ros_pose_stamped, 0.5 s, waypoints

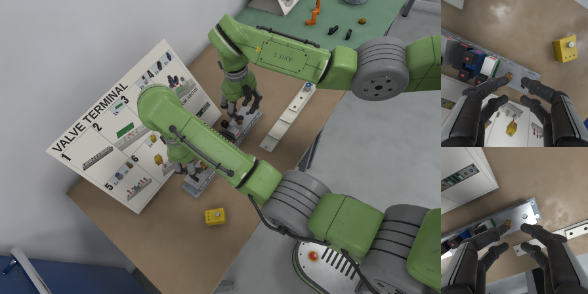R 543 1 97, 0 0 -100, -35 -94 0, 20, tips 18 -18 146, 18 18 147, -18 18 147, -18 -18 146. L 552 213 96, 0 0 -100, -42 91 0, 20, tips 18 18 146, 18 -18 147, -18 -18 147, -18 18 146. Base. Camera 228 330 699, 42 -28 -86, -77 -61 -18
right_pose: {position: {x: 0.5426, y: 0.0007, z: 0.0966}, orientation: {x: 0.984, y: -0.179, z: -0.001, w: 0.001}}
right_gripper: {position: 0.0204}
right_thumb: {thumb_x: 0.0184, thumb_y: -0.0182, thumb_z: 0.1462}
right_index: {index_x: 0.0184, index_y: 0.0181, index_z: 0.1468}
right_middle: {middle_x: -0.0184, middle_y: 0.0183, middle_z: 0.1466}
right_ring: {ring_x: -0.0184, ring_y: -0.0183, ring_z: 0.1464}
left_pose: {position: {x: 0.5523, y: 0.2125, z: 0.0963}, orientation: {x: -0.213, y: 0.977, z: -0.001, w: 0.001}}
left_gripper: {position: 0.0198}
left_thumb: {thumb_x: 0.0185, thumb_y: 0.0181, thumb_z: 0.1463}
left_index: {index_x: 0.0184, index_y: -0.0177, index_z: 0.1468}
left_middle: {middle_x: -0.0184, middle_y: -0.0183, middle_z: 0.1467}
left_ring: {ring_x: -0.0184, ring_y: 0.0183, ring_z: 0.1464}
base: {forward: 0.0000, left: 0.0000, turn_left: 0.000}

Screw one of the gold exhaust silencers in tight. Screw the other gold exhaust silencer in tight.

right_pose: {position: {x: 0.5449, y: -0.0022, z: 0.0957}, orientation: {x: 0.944, y: 0.330, z: 0.001, w: 0.000}}
right_gripper: {position: 0.0208}
right_index: {index_x: 0.0184, index_y: 0.0183, index_z: 0.1469}
right_middle: {middle_x: -0.0184, middle_y: 0.0186, middle_z: 0.1468}
left_pose: {position: {x: 0.5478, y: 0.2126, z: 0.0952}, orientation: {x: -0.673, y: 0.740, z: -0.001, w: 0.001}}
left_gripper: {position: 0.0199}
left_thumb: {thumb_x: 0.0184, thumb_y: 0.0186, thumb_z: 0.1463}
left_index: {index_x: 0.0184, index_y: -0.0176, index_z: 0.1468}
left_middle: {middle_x: -0.0184, middle_y: -0.0184, middle_z: 0.1466}
left_ring: {ring_x: -0.0184, ring_y: 0.0185, ring_z: 0.1464}
base: {forward: 0.0001, left: 0.0001, turn_left: 0.000}
